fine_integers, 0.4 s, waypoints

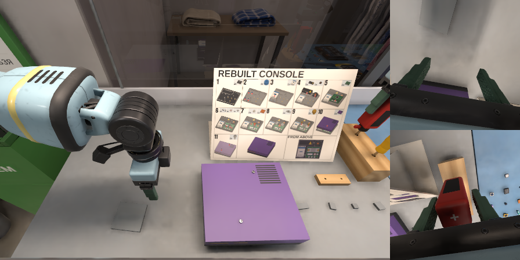R 554 -551 186, 1 0 -100, 0 -100 0, 60. L 374 100 111, 0 0 -100, 100 1 0, 85. Base. Head 0 48. Camera 161 0 523, 68 0 -74, 0 -100 0
55444,-55117,18610,31388,55,79,5985,37379,9950,11096,22108,22311,56,8530,0,0,0,8,8290

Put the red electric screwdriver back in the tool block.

54443,-54117,25610,31408,61,77,5985,37394,9931,11157,22117,22333,86,8489,-32,32,1,10,8288
